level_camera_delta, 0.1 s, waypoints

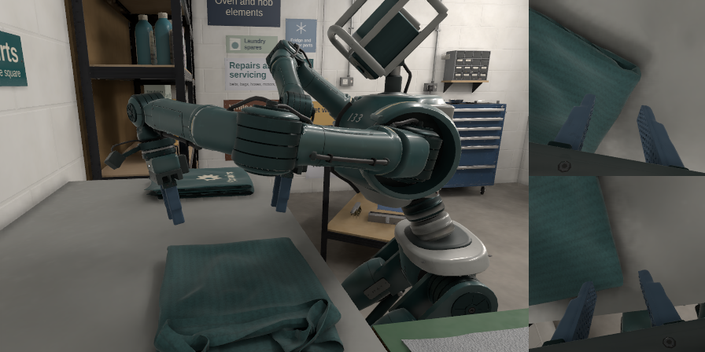R 31 249 740, -16 97 -16, -16 14 98, 47. L -176 249 671, 20 98 -7, -41 15 90, 47. Base. Camera 1153, 0 24 97, 100 0 0

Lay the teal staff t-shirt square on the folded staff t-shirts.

R502519493500498500500 L499520509501516497500 B500500500
